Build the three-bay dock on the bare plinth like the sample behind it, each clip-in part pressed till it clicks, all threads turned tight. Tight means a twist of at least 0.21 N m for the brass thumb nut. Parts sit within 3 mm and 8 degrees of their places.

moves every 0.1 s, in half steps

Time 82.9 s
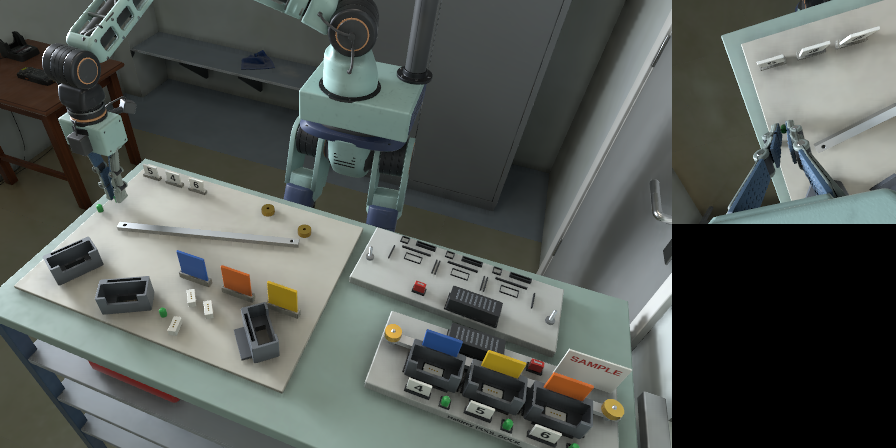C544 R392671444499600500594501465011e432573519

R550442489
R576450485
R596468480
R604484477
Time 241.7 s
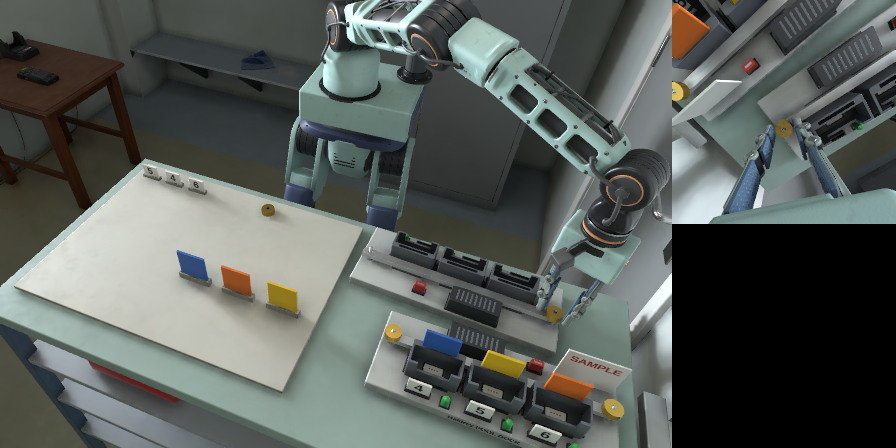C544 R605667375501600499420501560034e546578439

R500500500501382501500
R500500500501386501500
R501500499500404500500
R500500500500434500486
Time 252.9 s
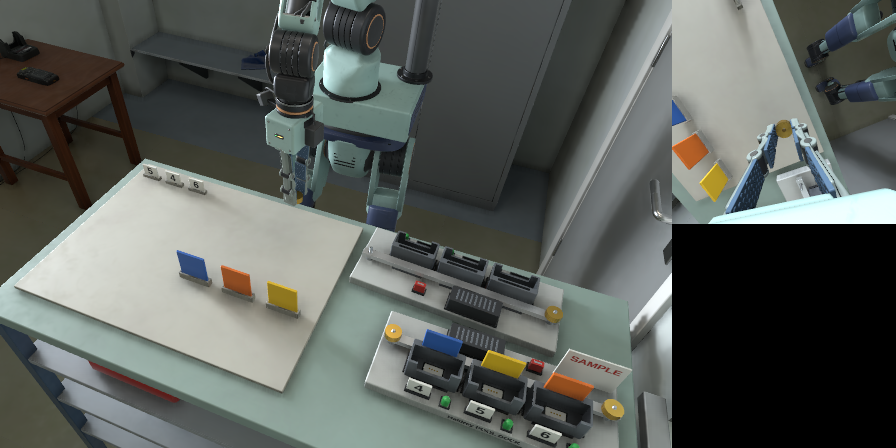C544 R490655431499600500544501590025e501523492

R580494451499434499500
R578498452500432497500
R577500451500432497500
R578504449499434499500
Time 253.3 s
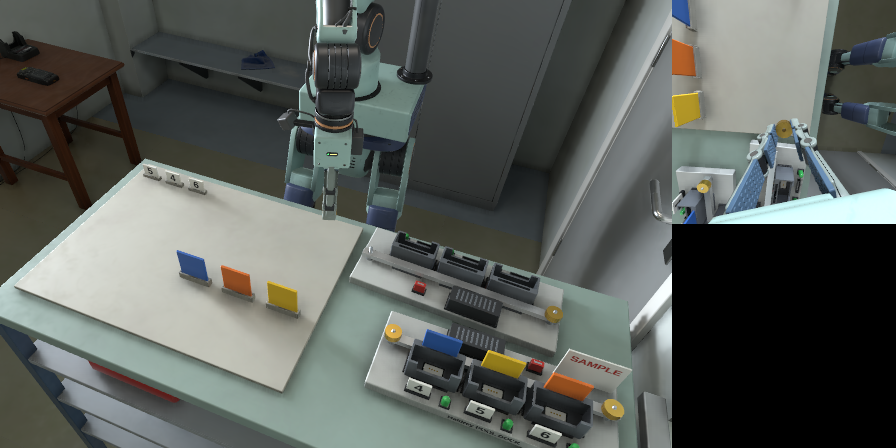C544 R508655420500600500495500600025e502525486

R580506451499438499500
R578510452499444499500
R568514459500458500500
R554518467500470500500
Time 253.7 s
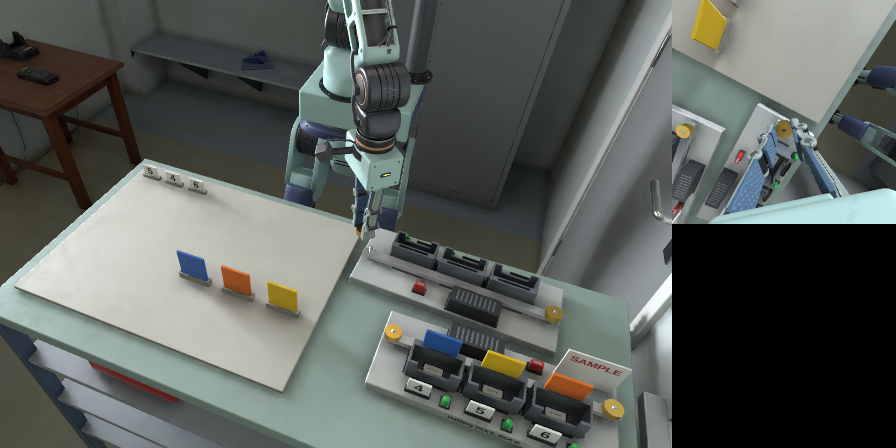C544 R523658411500600500459500591025e503530475

R532518479499484499500
R513518491499494499500
R503512497
hold
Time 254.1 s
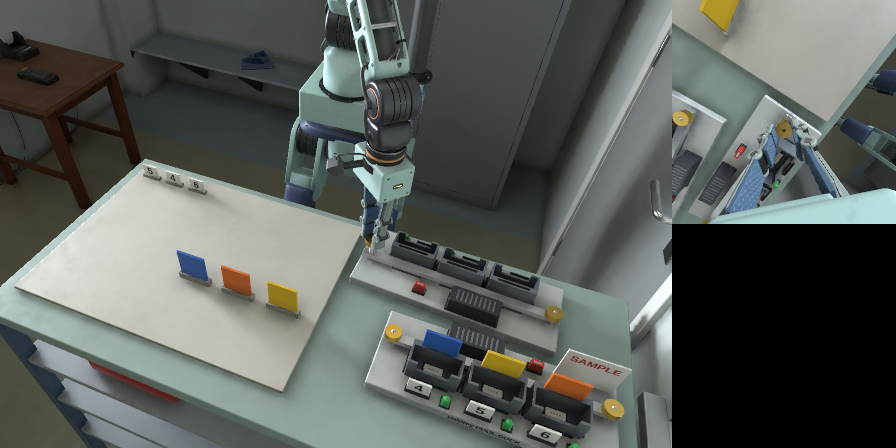C544 R526661409500600500454500589025e503532470

hold
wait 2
R500504500
R500510500
R499512501
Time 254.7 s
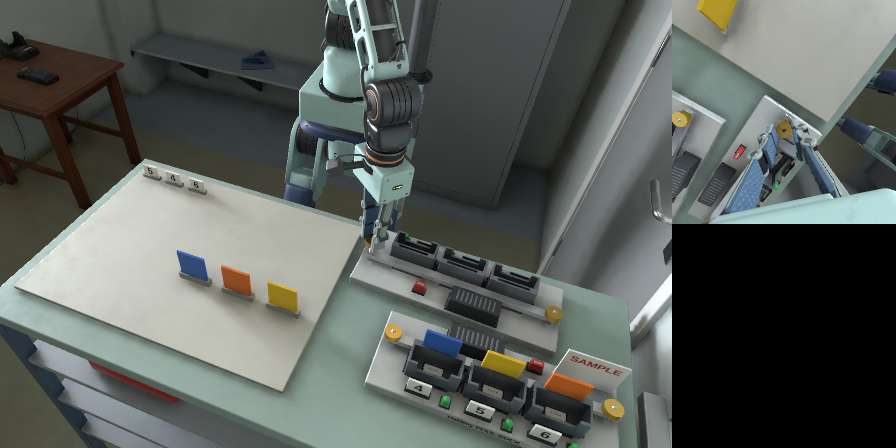C544 R526662409500600500455500589025e503533470

R499512501
R500510500
R500510500
hold
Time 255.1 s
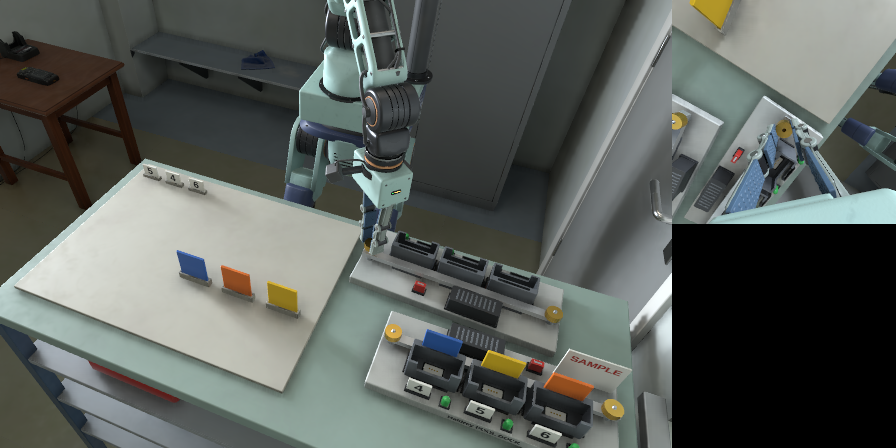C544 R526664409500600500455500589025e503534468

hold
hold
R500506500500502500500
R500512500
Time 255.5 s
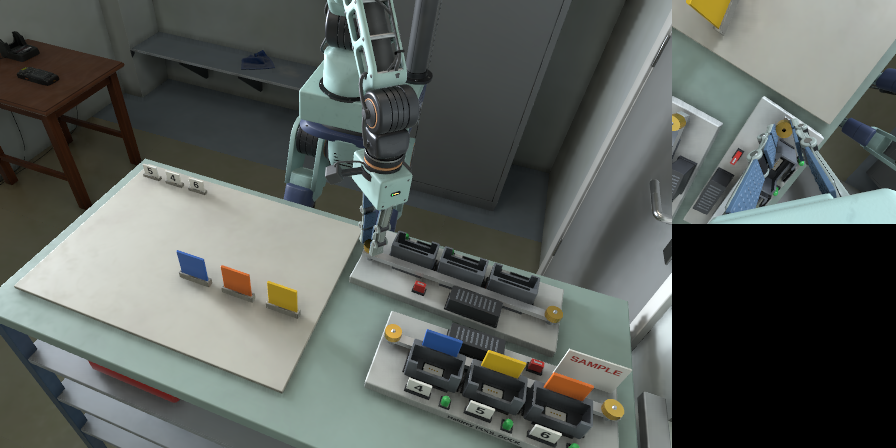C544 R526665409500600500455500589025e503534468

R500512500
R500508500500506500500
R500504500500534500500
R500502500500568500500
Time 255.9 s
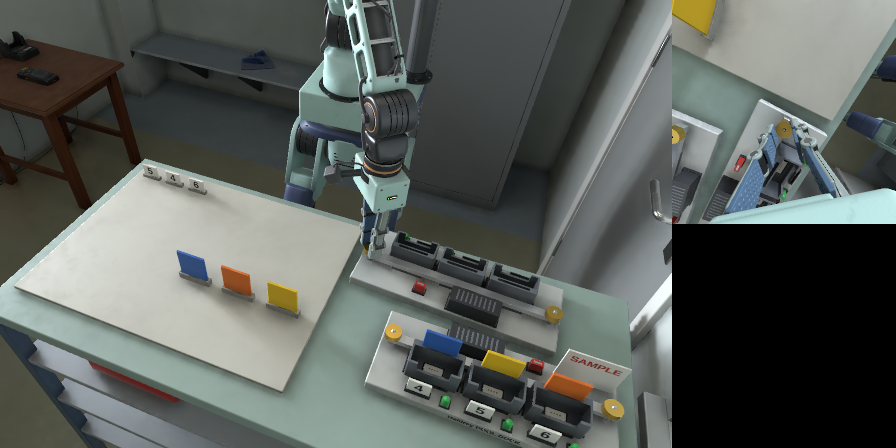C544 R526667409500600500472501596025e504534467

R500502500500594500500
R500502500500610500500
R500502500499616501500
R500502500499618501500
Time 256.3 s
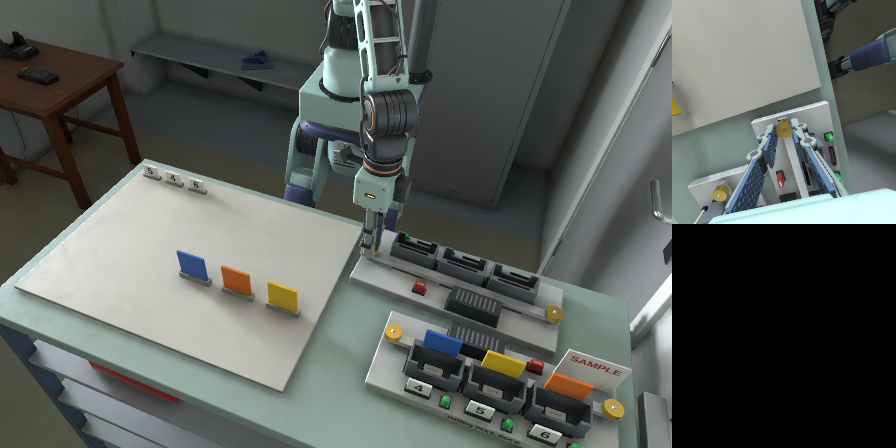C544 R526667409501600499550500587025e510533468

R500502500500620500500
R500502500500618500500
R500502500500618500500
R500502500500618500500
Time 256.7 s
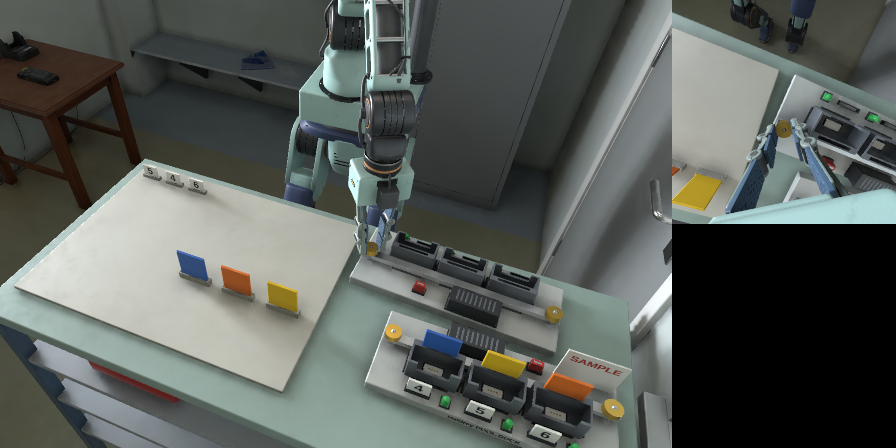C544 R526667409501600499599500516025e517532469

R500502500500618500500
R500502500500618500500
R500502500500620500500
R500502500500618500500
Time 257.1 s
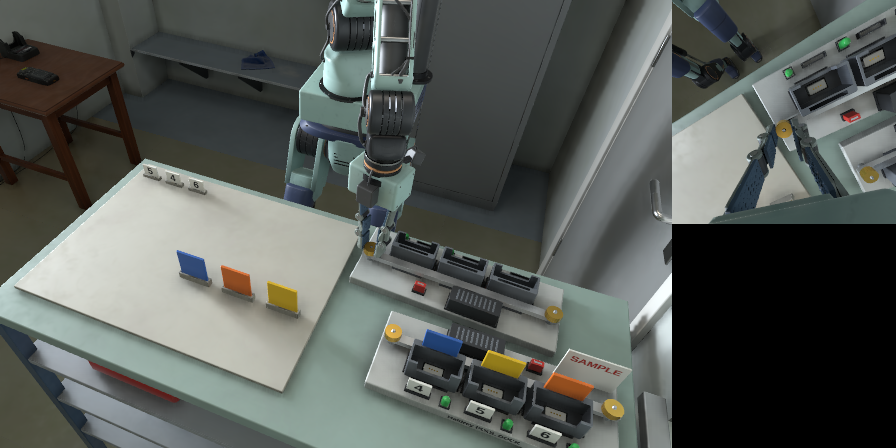C544 R526667409500600499575499434025e524532470

R499502499500618500500
R499502499500618500500
R499502499500618500500
R499502499500618500500
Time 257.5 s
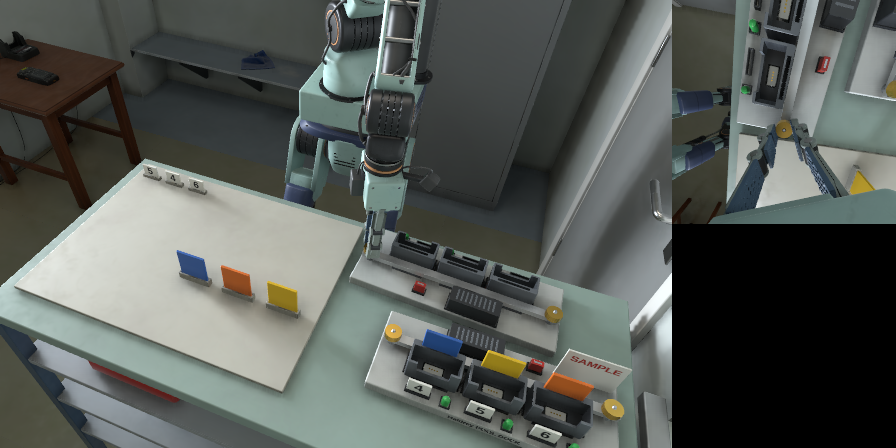C544 R526667409500600499496499400025e532533470

R499502499500618500500
R499502499500616500500
R499502499500604500500
R500502500500584500500
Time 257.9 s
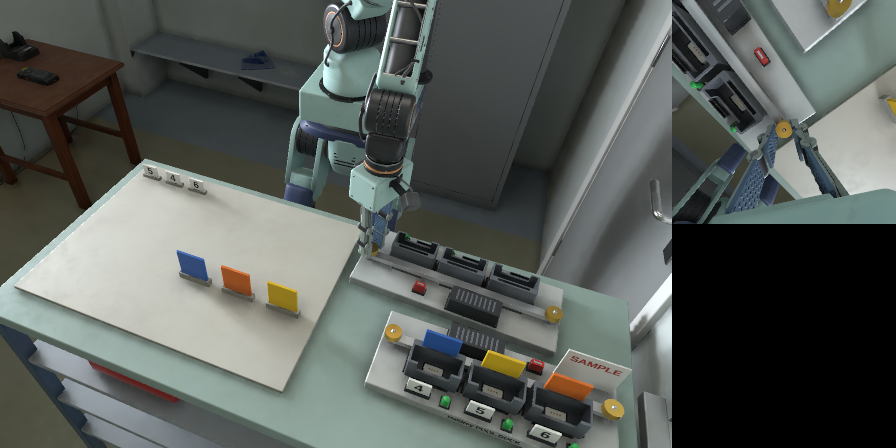C544 R526667409500600499425500433025e539535470

R500502500500550500500
hold
R500502500500502500500
hold
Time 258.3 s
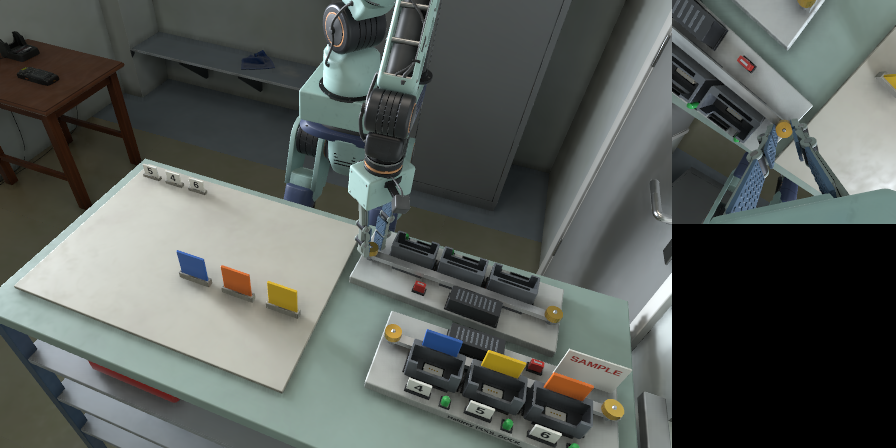C544 R526667409500600499416500445025e541536471

R500502500500496500510
R499500501500474500509
R499500501500446500500
R500498500500416500500
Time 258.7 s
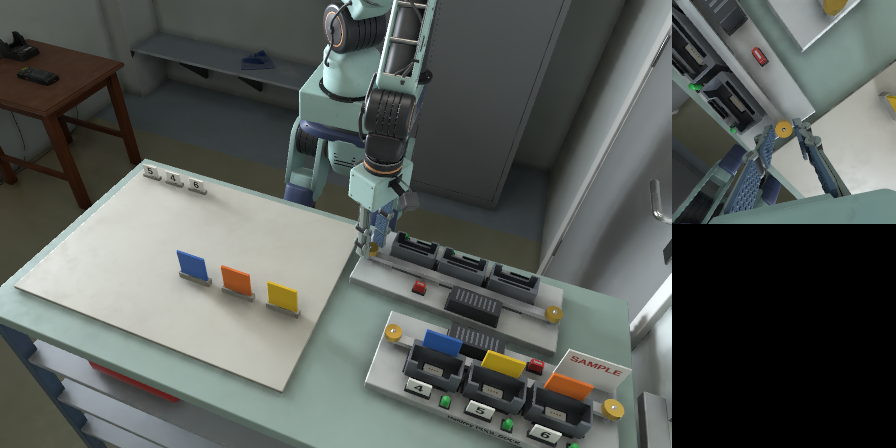C544 R526667409500600499435499424034e539535471

R500498500500394500500
R500498500500386500500
R500498500500386500500
R500500500501384499500
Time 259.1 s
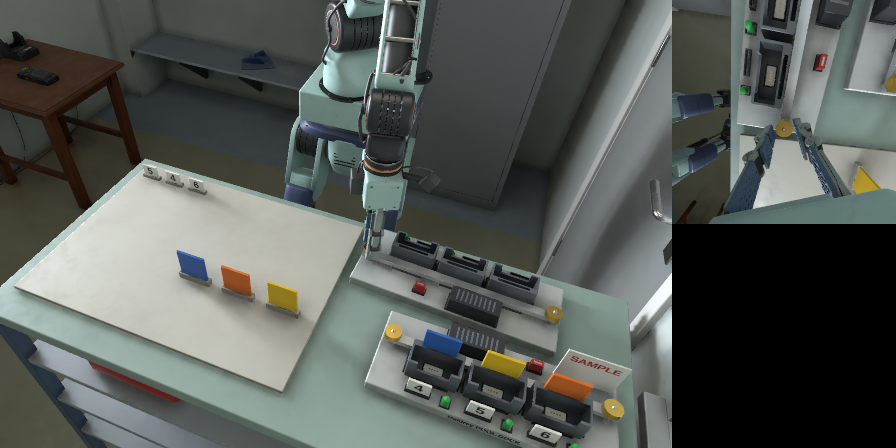C544 R526667409500600499514499401034e532533470

R500500500501384499500
R500500500500384500500
R500500500500386500500
R500500500500384500500
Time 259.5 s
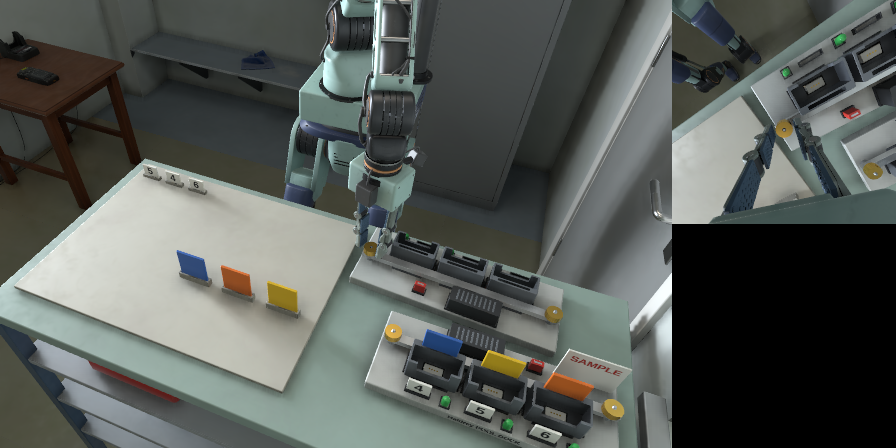C544 R526667409500600499585499447034e524533469

R500500500500384500500
R500500500500384500500
R500500500500386500500
R500500500500386500500
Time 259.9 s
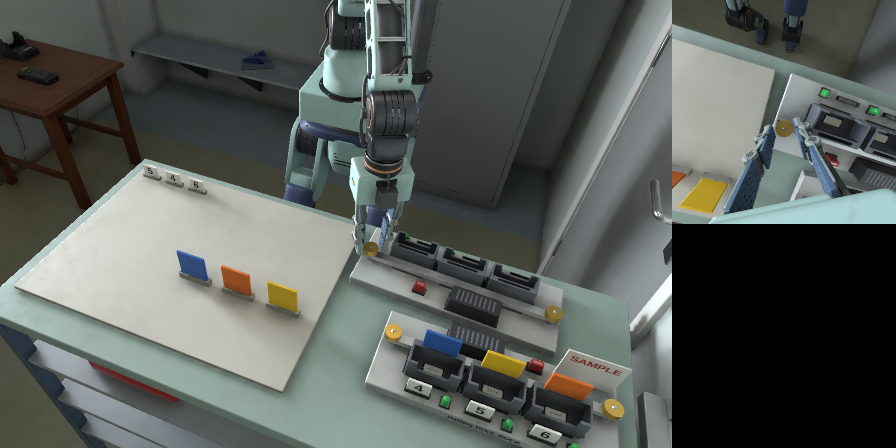C544 R526666409500600499595500530034e518532469

R500500500500384500500
R500500500500384500500
R500500500500384500500
R500502500500384500500
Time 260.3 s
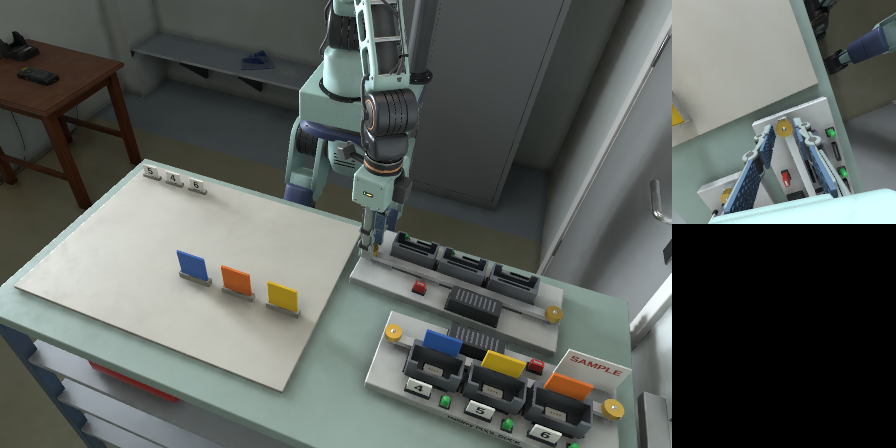C544 R526666409500600499539501592034e511533468

R500502500500384500500
R500500500500386500500
R500500500500386500500
R500500500500384500500
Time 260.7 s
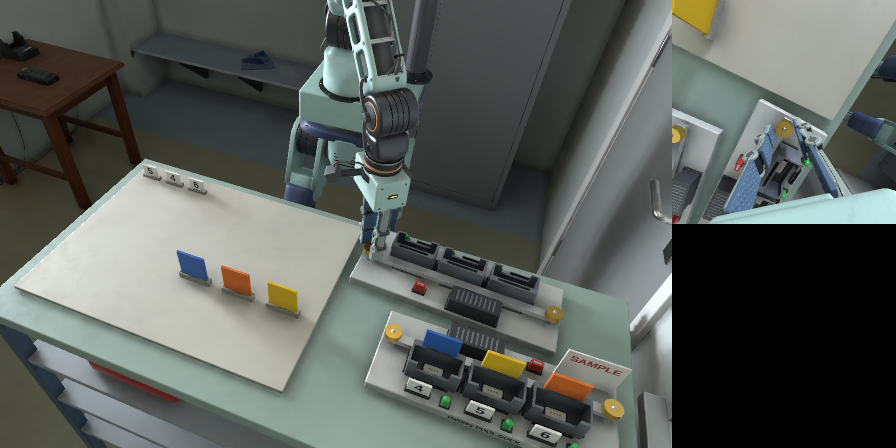C544 R526667409500600499455501590034e503534467

R500500500500388500500e470508495
R500500500500404500500
R500500500500434500486
R500500500500496500500
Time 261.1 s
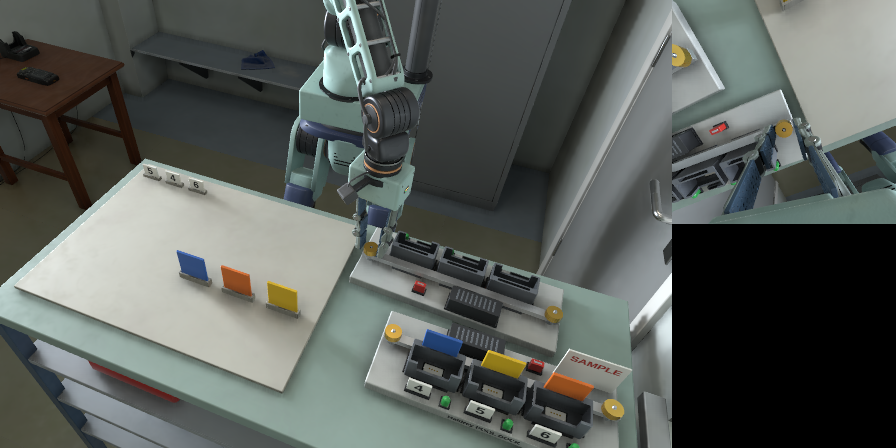C544 R526667409500600499413501550030e497536466

R500500500500554500500
R500500500500590500500
R500500500500608500500
R500500500500616500500
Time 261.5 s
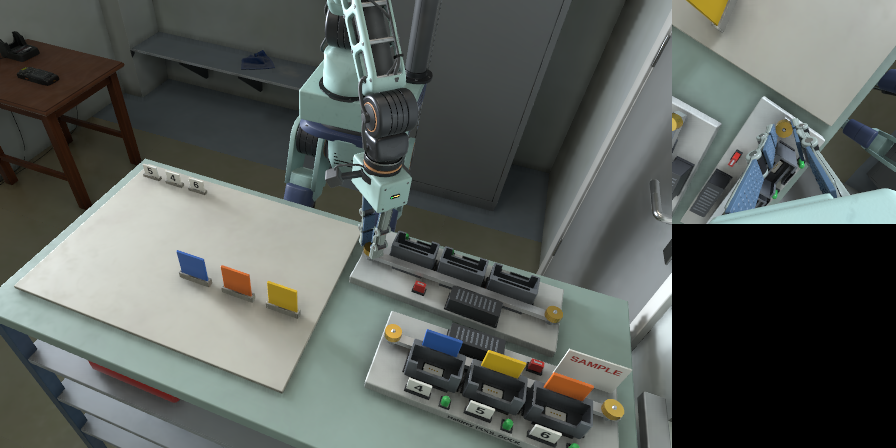C544 R526667409500600499464501593027e502534467

R500500500500614500490
R500500500500614500500
R500500500500616500500
R500500500500614500500
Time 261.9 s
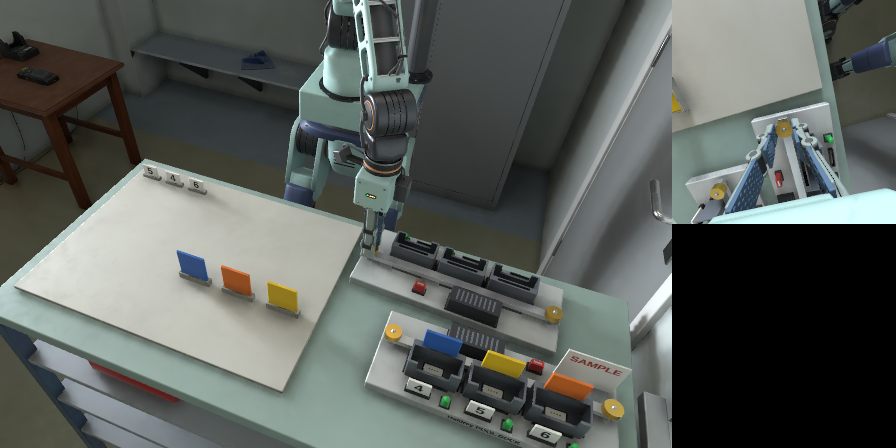C544 R526667409500600499547501588027e510533468

R500500500500614500500
R500500500500616500500
R500500500500616500500
R500500500500614500500
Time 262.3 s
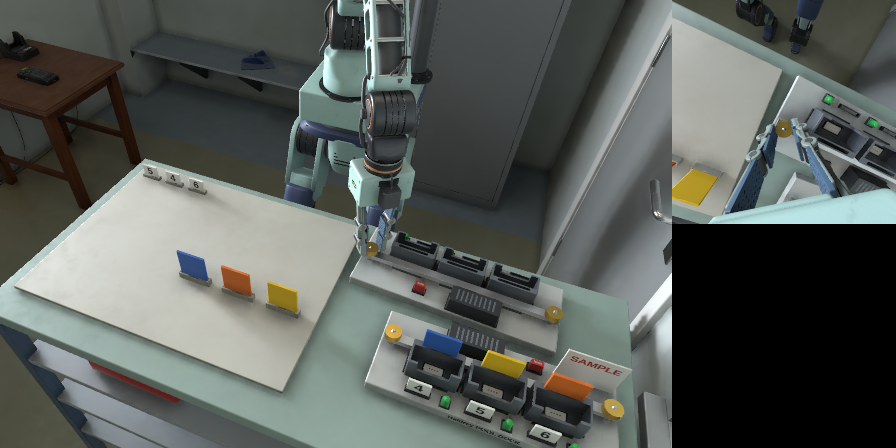C544 R526667409500600499597500523027e517532469

R500500500500614500500
R500500500500616500500
R500500500500616500500
R499500499500614500500
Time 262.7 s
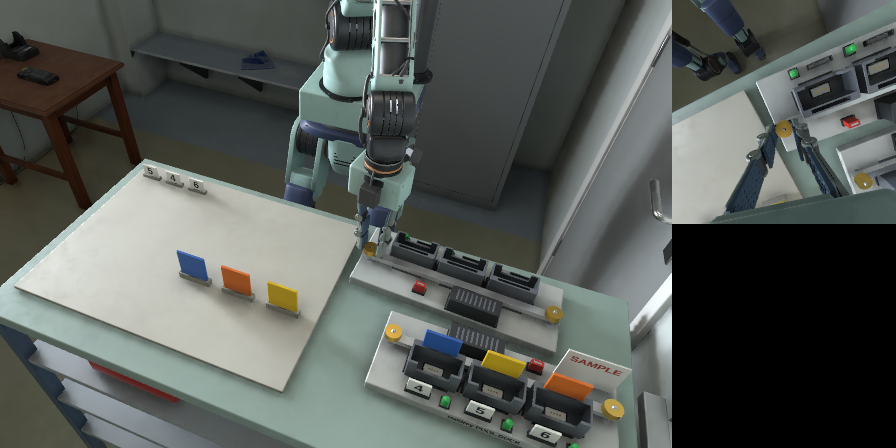C544 R526667409500600499581499441027e524532469

R499500499500614500500
R499500499500616500500
R500500500500614500500
R500500500500616500500
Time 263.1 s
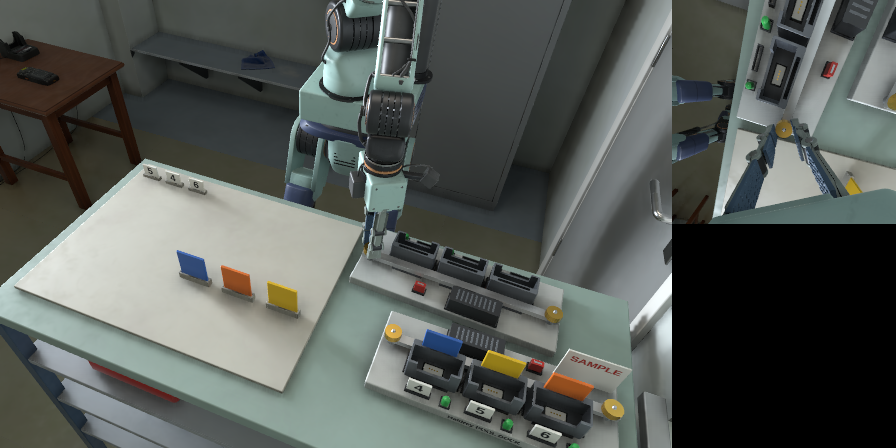C544 R526667409501600499508499400027e530533470

R500500500500614500500
R500500500500614500500
R500498500501614501500
R500498500501616501500
